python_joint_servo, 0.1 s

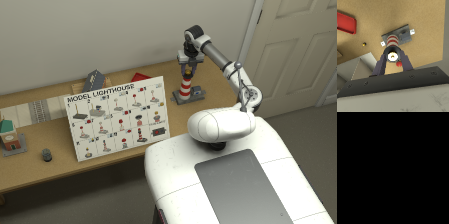R joints 63 105 -84 83 -75 98 31, 769 -198 185, -1 0 -100, -16 -99 0, 37. Torso joints 634. Base. Camera -363 426 1548, 55 -27 -79, -35 -94 7
arm.servo_j([1.108, 1.837, -1.468, 1.448, -1.317, 1.707, 0.533])
arm.gripper.move(0.037)
torso.move(0.634)
base.move(0.000, 0.000, 0.000)

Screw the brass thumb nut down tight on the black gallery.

arm.servo_j([1.105, 1.811, -1.439, 1.449, -1.342, 1.731, 0.069])
